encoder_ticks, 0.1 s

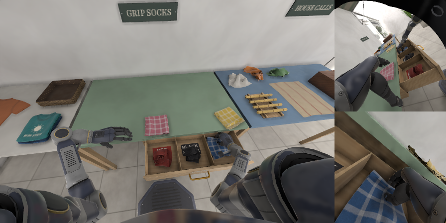R joints 80 7 -27 57 73 -47 -98, 414 -437 681, 34 0 -94, 94 0 34, 25, tips 15 27 124, 21 67 125, 4 68 125, -13 67 121, -28 69 109. L joints 57 15 -28 91 73 -115 -86, 370 209 918, 6 -42 -91, -11 90 -42, 96, tips 15 18 120, 21 -108 123, 4 -112 122, -12 -113 118, -28 -110 98. Torso joints 637. Base. Camera 106 -9 1491, 61 -7 -79, -12 -99 0
2953,2126,1741,2692,2873,1514,934,25,15,27,124,21,67,125,4,68,125,-13,67,121,-28,69,109,2701,2223,1726,3086,2877,742,1066,96,15,18,120,21,-108,123,4,-112,122,-12,-113,118,-28,-110,98,637,0,0,2048

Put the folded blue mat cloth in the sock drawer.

2953,2124,1740,2700,2865,1513,944,26,15,27,124,21,67,125,3,70,125,-13,67,122,-28,69,109,2701,2223,1726,3085,2877,742,1066,96,15,19,119,21,-112,120,4,-112,122,-12,-113,119,-28,-110,98,637,0,0,2048
